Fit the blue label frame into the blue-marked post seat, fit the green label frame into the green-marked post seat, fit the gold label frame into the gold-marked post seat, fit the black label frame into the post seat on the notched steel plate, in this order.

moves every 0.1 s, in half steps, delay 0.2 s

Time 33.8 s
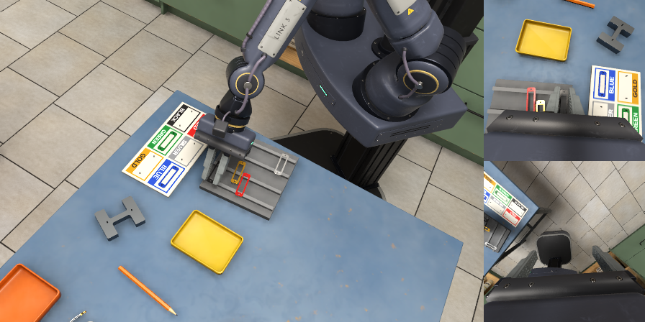C555 R498633476500600500467500595110e556561528 L507695372479586454409500542016e554583432

hold
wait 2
L504484501
L509468504500498500500
L535460520500494500500
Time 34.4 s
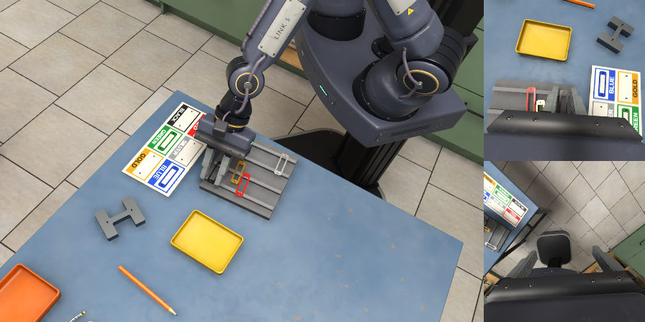C555 R498633476500600500467500595110e556561528 L507694372479586454409500542023e555582432

L561466539500490500500
L571484546500488500500
L564502538500488500500
L543514523500490500500
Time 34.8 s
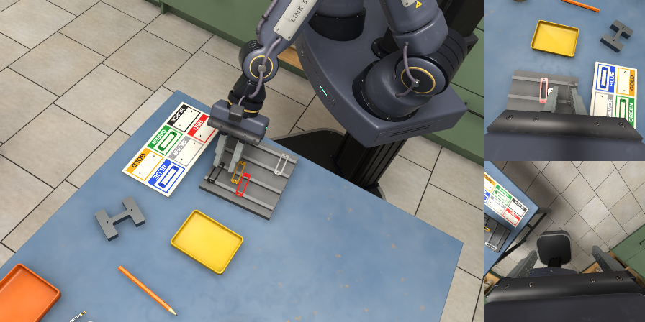C555 R498632476500600500467500595110e556561528 L517688378481587453407500537023e563577440

L523518512500492500500
L509512504
hold
hold
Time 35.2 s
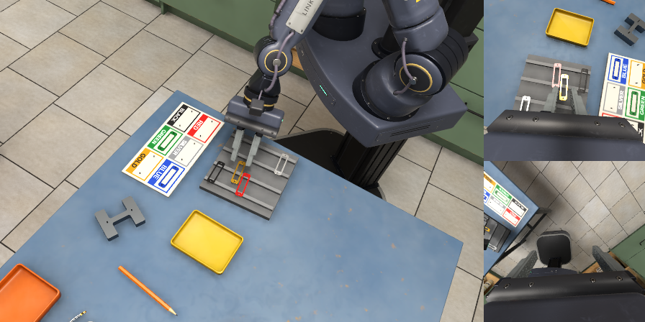C555 R498633476500600500467500595110e555561528 L522691382484586452405500531023e564578445

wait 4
L503510500
L503520500
L503524500
L500518500
